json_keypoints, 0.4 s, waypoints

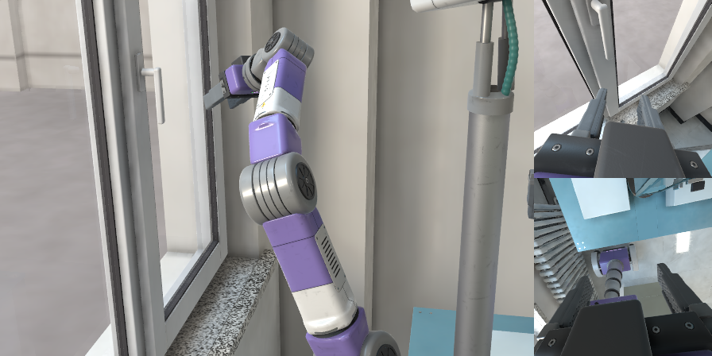R 483 -173 526, 0 0 -100, 0 -100 0, 94. L 385 488 760, 48 71 -53, 77 -63 -15, 45. Camera -1061 53 1153, 91 22 -35, 22 -97 -3
{"right": {"points": [483.4, -173.6, 646.0, 483.5, -116.5, 526.0, 483.4, -230.5, 525.9]}, "left": {"points": [327.7, 402.9, 823.4, 409.8, 467.0, 755.4, 359.8, 508.0, 765.2]}}

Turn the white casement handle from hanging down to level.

{"right": {"points": [483.8, -173.6, 645.9, 483.8, -116.5, 525.9, 483.7, -230.5, 525.9]}, "left": {"points": [384.1, 509.6, 790.9, 461.3, 601.3, 757.9, 401.5, 628.1, 757.7]}}
